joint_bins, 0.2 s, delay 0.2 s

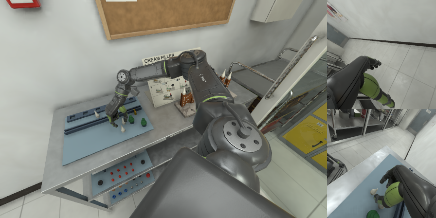R joints 93 54 -110 84 132 -58 -62, 472 -233 80, -16 3 -99, 21 98 -1, 20, tips 15 22 124, 15 72 126, 6 43 74, -10 40 66, -22 39 59. L joints -23 61 70 135 67 -113 37, 269 483 255, 0 0 -100, -85 -53 -1, 96, tips 15 12 123, 21 -106 124, 4 -106 125, -13 -107 122, -28 -104 102. Torso joints 444. Base. Head -52 46. Camera 70 -64 566, 43 -55 -72, -79 -61 0

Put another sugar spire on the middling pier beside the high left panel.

116 124 130 122 127 134 122 54 128 128 128 128 128 128 128 128 128 128 128 128 128 128 128 128 128 128 128 128 128 128 255 128 128 128 128 128 128 128 128 128 128 128 128 128 128 128 128 128 128 128 128 128
